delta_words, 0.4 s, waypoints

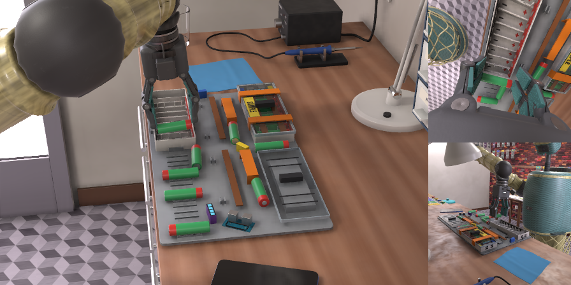R -91 636 1182, 8 100 3, 99 -8 13, 64. Camera 713, -1 51 86, 100 2 0

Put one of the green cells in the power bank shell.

R left 1 down 7 away 9 tipnear 1 close 9
